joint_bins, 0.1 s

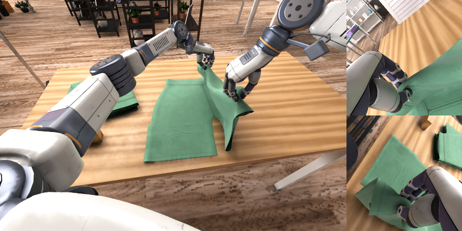R joints 101 24 -87 86 118 -83 -52, 511 -31 228, 10 -21 -97, -40 89 -23, 2, tips 15 41 123, 21 57 125, 4 58 124, -12 54 122, -28 55 109. L joints 79 19 -67 36 105 -55 -50, 785 123 127, 15 -20 -97, -58 78 -24, 1, tips 16 -42 122, 20 -57 125, 4 -57 124, -13 -54 122, -28 -56 109. Torso joints 634. Base. Head 22 50. Camera 122 29 541, 60 24 -77, 37 -93 0

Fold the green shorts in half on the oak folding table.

128 126 128 129 127 129 130 0 128 128 128 128 128 128 128 128 128 128 128 128 128 128 128 127 130 129 130 129 128 127 0 128 128 128 128 128 128 128 128 128 128 128 128 128 128 128 128 128 128 128 128 128
